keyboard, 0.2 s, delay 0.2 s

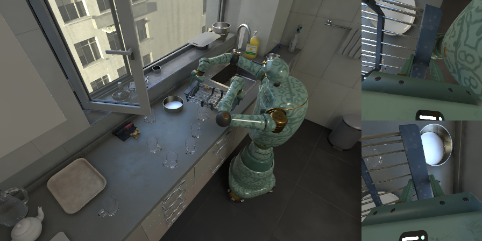R 70 937 1329, -40 92 -7, -80 -31 51, 40. L 369 934 1116, 13 96 23, 85 1 -53, 39. Base. Camera 1137, -2 71 71, 100 3 0

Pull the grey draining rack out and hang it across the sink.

R> x10 L> x10 B -15 -46 -0.8
